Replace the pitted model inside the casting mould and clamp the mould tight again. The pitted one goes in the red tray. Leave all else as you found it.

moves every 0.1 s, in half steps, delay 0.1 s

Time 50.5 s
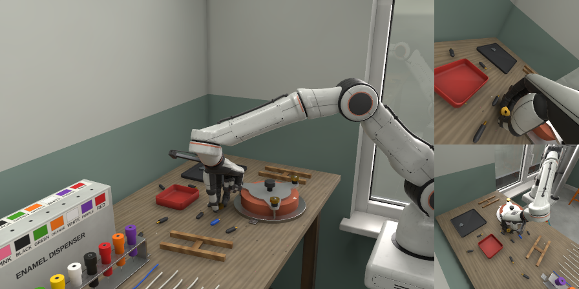C518 R499652553500600501540499592019t521547677i534586678m508589678r486561580l469559573e589558516

Rt502517494i498492497m500491496
hold
Rt502513496i498494498m500493498
Rt501504499i500498499m500497499
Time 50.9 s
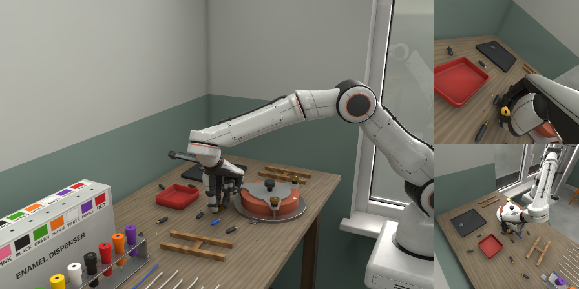C518 R499652553500600500541500591019t521547676i534586678m508589678r486561580l469559573e589559516

Rt500499500i500501500m500501500
Rt500498500i500501500
Rt500498500i500502500m500502499
Rt500497501i500503501m500502500
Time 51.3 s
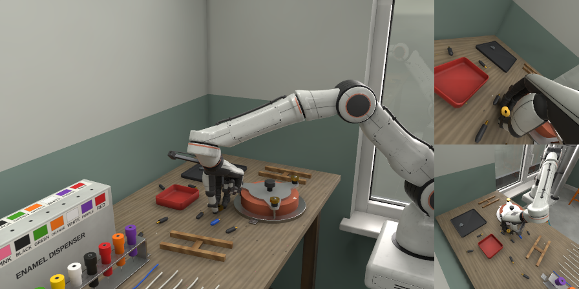C518 R499652553500600500541500591022t521546676i535587678m508590678r486561580l469559573e589559516

Rt500493501i500508501m500506500r500499502l500499502
Rt501491500i499510500m500507500r500500505l500500504
Rt501490500i499510500m501505500r500498505l501497507
Rt501492500i499507500m501500500r500495506l500499504
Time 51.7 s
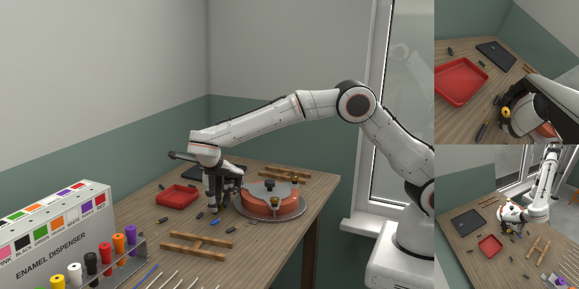C518 R499652553500600500541500591034t521540676i534594678m508597678r486560583l469559575e589559516

Rt500494501m501497500r500496506l501497507
Rt500505500i500499500m500498500r500499507
Rt501518497i500492499m499494498r500502502l501499502
Rt502530492i499486497m499490496r500501497l501501497
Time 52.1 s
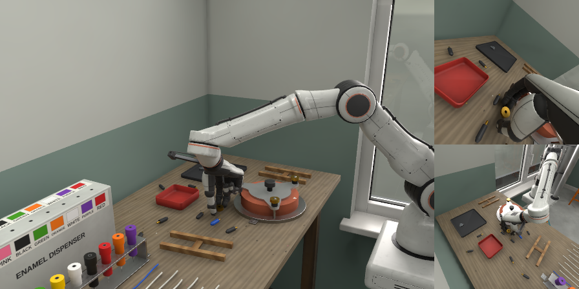C518 R499652552500600500541500591039t522536676i533598678m509595678r486556590l469556582e589559516

Rt502528492i499486497m499489496
Rt501514496i499493498m500492498r500500496l501501496
Rt500504499i500497500m500496499r500501496l501501497
R504498500t499500500i499500500m500498500r500500497
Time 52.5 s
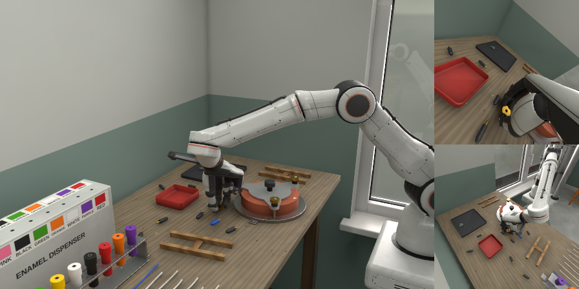C518 R499653553500600500541500591019t523550674i533589676m508593677r486557587l470557578e589559516

R504480500t500501500i499500500m500499500r500500501l500500501
R508462498500502500500t500501500i500500499m500501500l500499502
R520450491500514500500t500501499i501501499
R537450480500530500500t500500499i501502500m500502499r500500501
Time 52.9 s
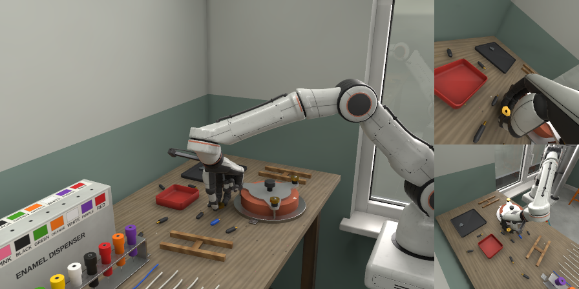C518 R499649552500600500541500591022t522548675i533590677m508593677r487557586l470557578e590558516

R552450474500542500500t500499499i500503500m500502499
R562452471500548500500t500498500i500503501m500503500
R567458468499550498500t500494501r500500502l500500502
R567462468499552498500t500491502i500503501r499500503
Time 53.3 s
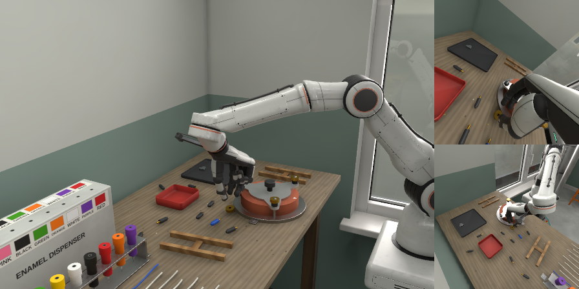C518 R509639547499600501565500576026t522548674i533593676m508596676r487557587l470556579e594555515

R565466469498552497500t499491502i500503501m501501501l500500502
R567468468498550497500t499493502i500503501r499500503l500500502
R567472468498550497500t499495501r500500503l500500502
R567476468498552497500i500501500r500500503l500500502
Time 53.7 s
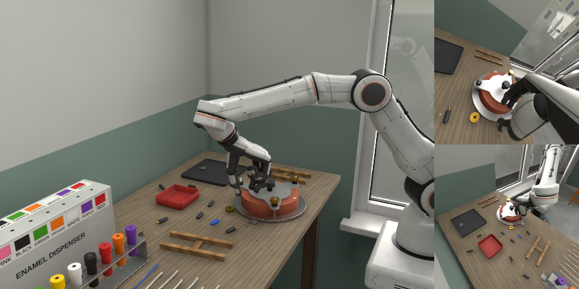C518 R525630539498600501591501542039t521537676i534597678m509598678r486557591l469556582e600550516

R560484472498548497500i500501500r500500502
R555492475498542497500t500499500l501499501
R541502483498530497500r500500501l501499501
R526508489497518499500
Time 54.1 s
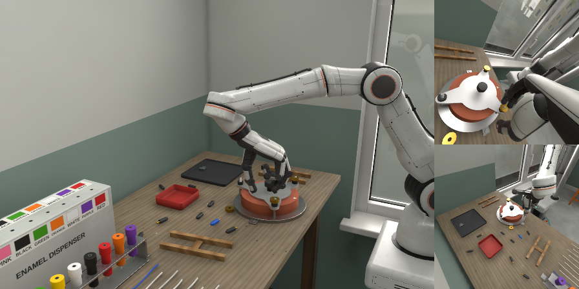C518 R535627533499600501599501513041t521535677i534598678m509598678r486557593l469556584e605547517

R514508496
R507502500499502498500
hold
hold
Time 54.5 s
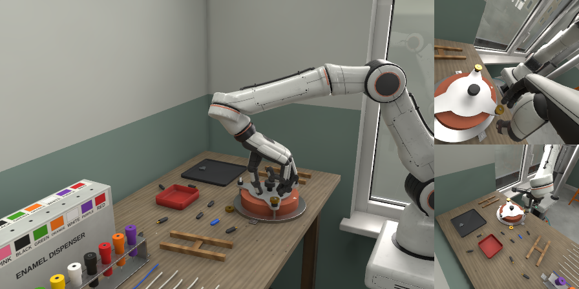C518 R538629532500600500600500505042t521535677i534598678m509598678r486557594l470555584e607546517

hold
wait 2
R515510505
R525524511
R521532508
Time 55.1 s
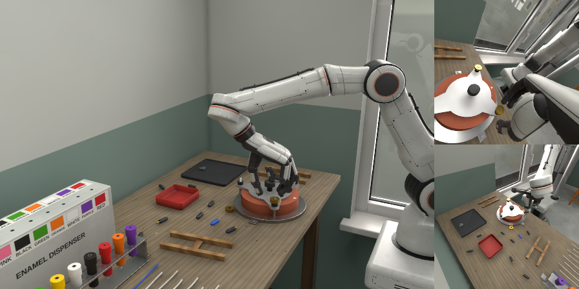C518 R539630532500600500600500505042t521535677i534598678m509598678r486557594l470555584e607546517

R509532504
R504520502
R503506501
hold
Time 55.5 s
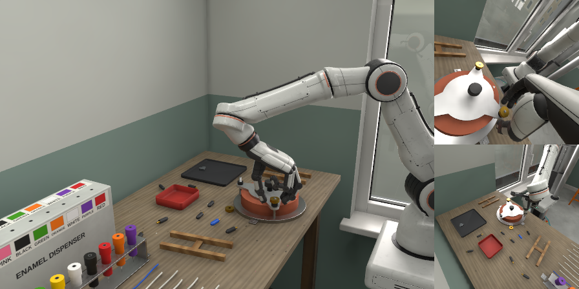C518 R542636534500600500600500505042t521535677i534598678m509598678r486557594l470555584e608545518

hold
Rt500503500i500497500m500498500
Rt500505500i500495500m500496500
Rt500505500i500495500m500495500
Rt500504500i500495500m500495500
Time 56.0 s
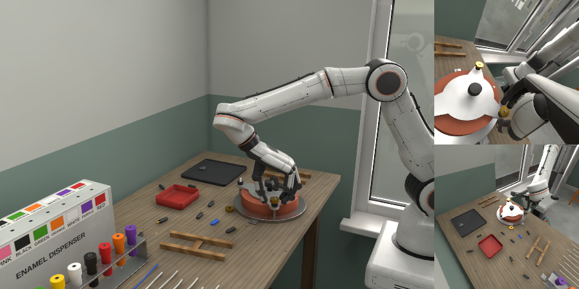C518 R542636533500600500600500505034t521539677i534594678m509595678r486557594l470555584e608545518

Rt500504500i500495500m500495500
Rt500504500i500495500m500495500
Rt500504500i500495500m500495500
Rt500504500i500495500m500501500
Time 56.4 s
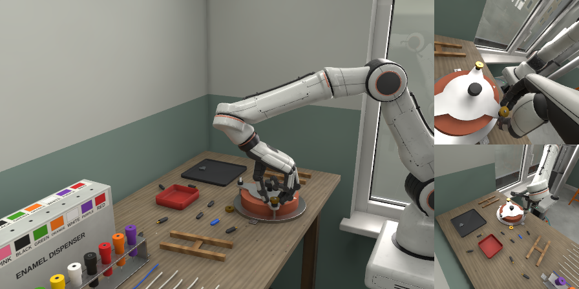C518 R542636533500600500600500505024t521544677i534588678m509590678r486557594l470555584e608545518

Rt500504500i500499500m500501500
Rt500505499i499496499m500496499
Rt501515495i498491497m499491497r500501496l501501497
Rt501515495i498490497m499490497r500500496l501501496
Rt502517494i498489496m499490496r500500496
Rt502520494i498488496m500489496r500500496l501501496
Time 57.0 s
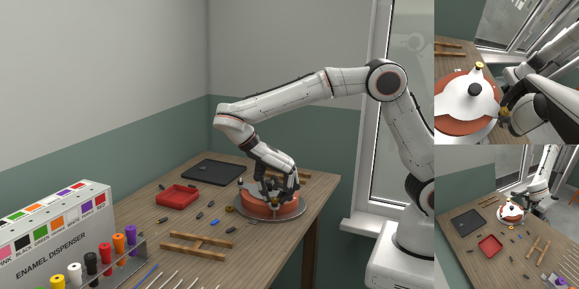C518 R542636533500600500600500505020t521547676i534587678m508588678r486557590l470556581e608545518

Rt502522493i498487496r500500496
Ri498488496r500501496l501501497
Rt502524492i498487496m500488495r500501496l500501497
Rr500501496l500501497
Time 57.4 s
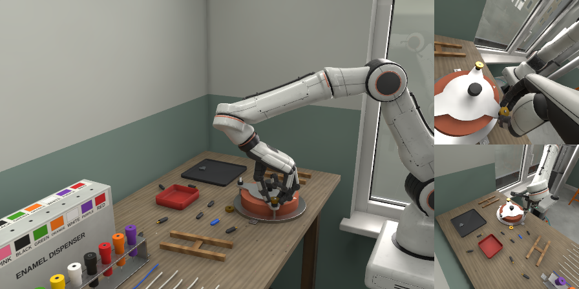C518 R542636533500600500600500505019t522547676i534586678m509588678r486558586l470558577e608545518

R503498501500492500500t502523492r500501496l500501497
R503498501500454500500m499488495r499501496l500501497
R503498501499412503500t502525491r499501497
R502498499501392502500t503527490i497486495m499487494r499502498
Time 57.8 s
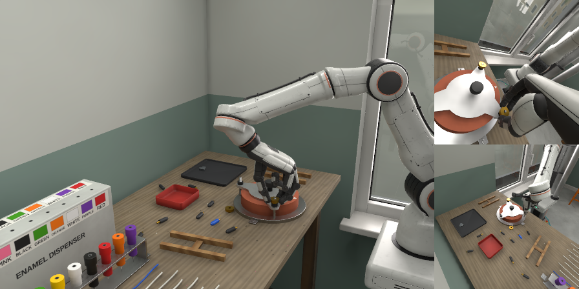C518 R542636533500600500596500528019t521547676i534586678m509588678r486559581l469559573e612543515

R504498500501388502500t503530489i497484494m499485494l500500499
R504498500501388502500t503531488r500502499
R504498500501388502500
R505498501501390502500t503532488
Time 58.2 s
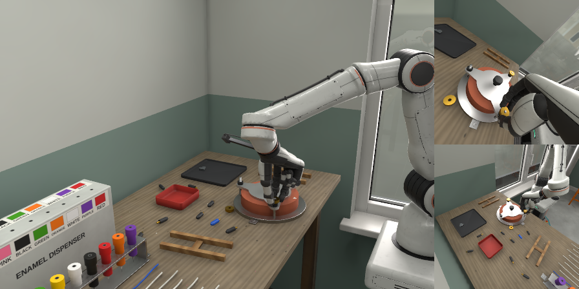C518 R542636533500600499543501590018t521547676i534585678m508587677r486560580l469559572e632536512

R505498501501396502500
R505498501501436502500
R504500502501478502500
hold
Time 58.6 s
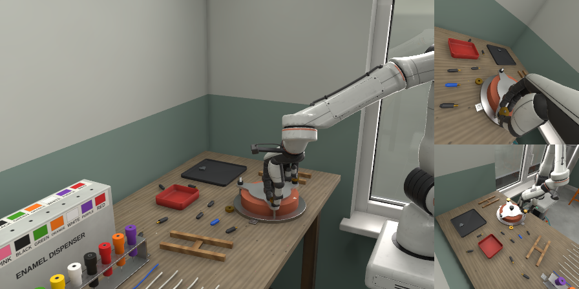C518 R542636533500600500485500599018t521547676i534585678m508587677r486561579l469559572e647534513

hold
R487498521498510501500t502524492i498488496m500490496
R480498537500516500500t501508498i499496499m500496499
R515498538501516502500t502502500i501503501m500502501
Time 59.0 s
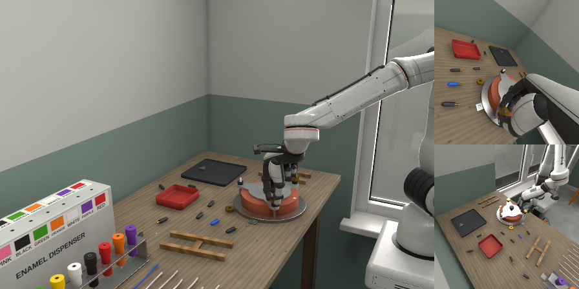C518 R542636533500600500485500599018t520544677i533582677m508585677r486561579l469559572e647534513

R555500523501516502500t503507498i501509502m500506501
R553502483501516502500t499510497i501508501m500507501
R510500446502516499500t499508498i500505500m500504500
R445500453501518497500t500497500i500506500m500505500r500499502l500499502
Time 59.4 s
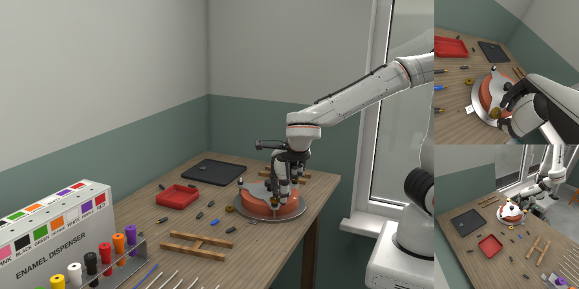C518 R548636534499600500498500600023t521544676i534587677m508589677r486561579l469559572e648534514

R403500489499518498500i499501500r500496505l501496504
R442502532499516498500m501503501r500497509l500499506
R515502556498514501500m502493499r500499506l501499504
R571498542498516504500m501498500r500500503l500501506
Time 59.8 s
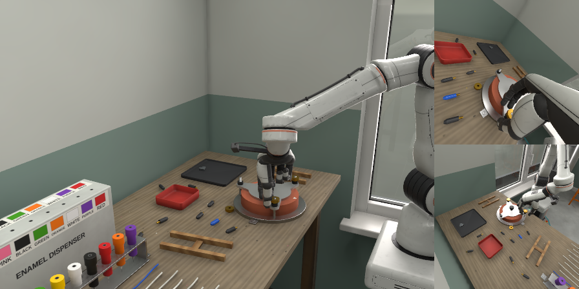C518 R536636534501600501510499599032t521540676i533593678m509594678r486557586l469557577e635535512

R583496503499516503500r500500503l501498506
R552500462502516499500t492508499
R497500444502516499500t495512498r500500503l501499503
R433500469501516497500t499503500r500500503
